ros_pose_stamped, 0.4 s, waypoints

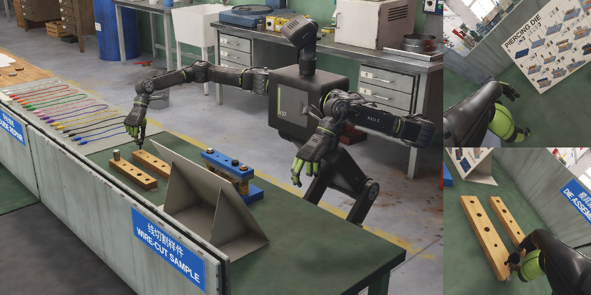R 529 -455 89, 0 1 -100, 87 49 0, 10, tips 15 30 124, 15 65 125, 7 44 64, -10 41 57, -21 41 52. L 439 394 210, 0 0 -100, -100 -1 0, 68, tips 15 -5 124, 24 -88 126, 6 -89 125, -10 -40 66, -21 -39 59. Base. Camera 1504 1344 939, -56 -72 -41, -78 63 -3
right_pose: {position: {x: 0.5294, y: -0.4553, z: 0.0891}, orientation: {x: -0.505, y: -0.863, z: -0.003, w: 0.002}}
right_gripper: {position: 0.0099}
right_thumb: {thumb_x: 0.0154, thumb_y: 0.0297, thumb_z: 0.1244}
right_index: {index_x: 0.0150, index_y: 0.0654, index_z: 0.1253}
right_middle: {middle_x: 0.0067, middle_y: 0.0437, middle_z: 0.0644}
right_ring: {ring_x: -0.0097, ring_y: 0.0411, ring_z: 0.0568}
right_little: {little_x: -0.0215, little_y: 0.0408, little_z: 0.0516}
left_pose: {position: {x: 0.4391, y: 0.3944, z: 0.2096}, orientation: {x: 0.711, y: -0.703, z: -0.002, w: 0.001}}
left_gripper: {position: 0.0683}
left_thumb: {thumb_x: 0.0154, thumb_y: -0.0053, thumb_z: 0.1241}
left_index: {index_x: 0.0236, index_y: -0.0884, index_z: 0.1255}
left_middle: {middle_x: 0.0061, middle_y: -0.0888, middle_z: 0.1254}
left_ring: {ring_x: -0.0100, ring_y: -0.0400, ring_z: 0.0660}
left_little: {little_x: -0.0212, little_y: -0.0392, little_z: 0.0595}
base: {forward: 0.0000, left: 0.0000, turn_left: 0.000}

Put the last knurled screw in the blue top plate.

right_pose: {position: {x: 0.5140, y: -0.3842, z: 0.1282}, orientation: {x: -0.452, y: -0.892, z: -0.004, w: 0.004}}
right_gripper: {position: 0.0000}
right_thumb: {thumb_x: 0.0163, thumb_y: 0.0409, thumb_z: 0.1216}
right_index: {index_x: 0.0164, index_y: 0.0547, index_z: 0.1225}
right_middle: {middle_x: 0.0067, middle_y: 0.0447, middle_z: 0.0629}
right_ring: {ring_x: -0.0102, ring_y: 0.0428, ring_z: 0.0558}
right_little: {little_x: -0.0211, little_y: 0.0408, little_z: 0.0516}
left_pose: {position: {x: 0.4388, y: 0.3944, z: 0.2099}, orientation: {x: 0.709, y: -0.705, z: 0.002, w: 0.006}}
left_gripper: {position: 0.0679}
left_thumb: {thumb_x: 0.0154, thumb_y: -0.0047, thumb_z: 0.1240}
left_index: {index_x: 0.0235, index_y: -0.0890, index_z: 0.1254}
left_middle: {middle_x: 0.0061, middle_y: -0.0886, middle_z: 0.1254}
left_ring: {ring_x: -0.0101, ring_y: -0.0401, ring_z: 0.0656}
left_little: {little_x: -0.0213, little_y: -0.0393, little_z: 0.0595}
base: {forward: 0.0001, left: 0.0006, turn_left: 0.000}
